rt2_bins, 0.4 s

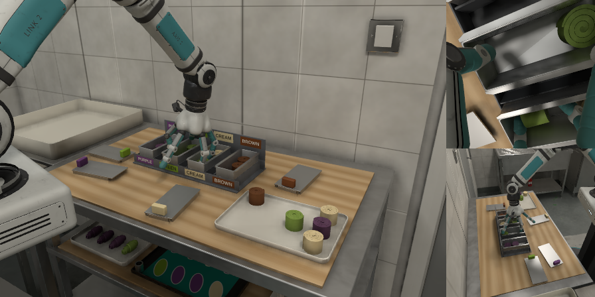R 594 126 58, -8 16 -98, 46 -87 -18, 96, tips 0 -56 147, 108 -35 133, 34 46 147, -32 44 147, -108 -35 133. Base. Camera -31 -641 492, 65 65 -39, 70 -71 -2

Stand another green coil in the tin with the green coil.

0 129 127 127 122 120 122 122 128 132 127 123 130 132 125 124 127 131 124 127 132 130 132 128 128 128
